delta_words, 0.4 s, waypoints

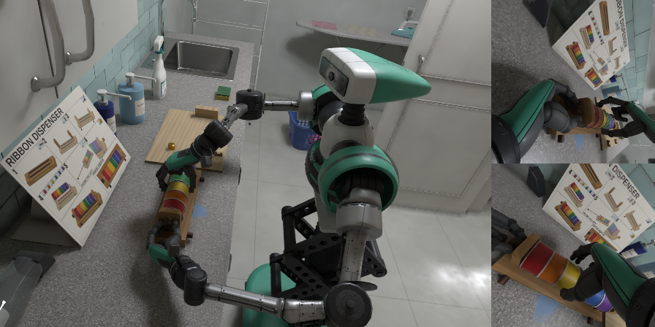R -111 717 823, 0 100 0, -100 0 4, 65, tips 15 7 125, 24 86 126, 6 86 125, -10 40 66, -21 39 59. L -117 740 687, 4 0 100, 93 -38 -3, 25, tips 15 -27 124, 23 -66 125, 6 -67 126, -10 -40 65, -22 -39 60. Base. Camera 1725, 8 59 80, 99 -13 0

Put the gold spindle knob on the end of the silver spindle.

R left 13 up 43 away 63 close 22t500511500i500489500m500489500r500500500l500500500 L up 1 near 10 tipright 18 open 1t499500500i500500500m500500500r500500500l500500500 B500500500
